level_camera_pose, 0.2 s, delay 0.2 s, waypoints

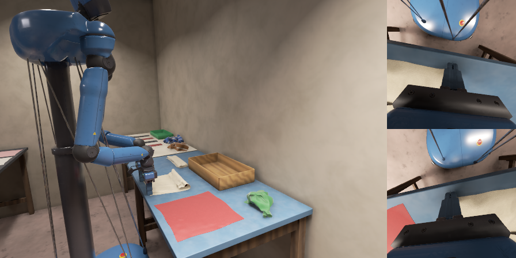R -259 527 1096, 0 100 0, -39 0 92, 2. L -343 527 1280, 0 100 1, -43 0 90, 2. Base. Camera 541, -1 17 99, 100 4 0
R435632524500600500461500592002 L414632570500600501457500590002 B500500500

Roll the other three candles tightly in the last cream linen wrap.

R437626525500600500461500592003 L416625571500600500456500590003
